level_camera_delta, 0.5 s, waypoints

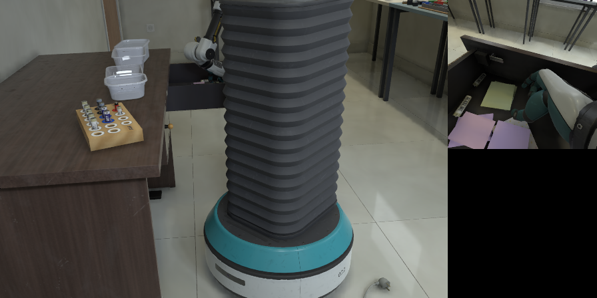R -33 523 1813, -5 87 50, 100 0 9, 39, tips 15 10 124, 15 84 125, 7 44 74, -10 40 66, -21 39 59. Base. Camera 1141, -1 42 91, 100 3 0

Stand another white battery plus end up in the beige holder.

R434516618500485500499t500500500i500500500m500500500r500500500l500500500 B500500500
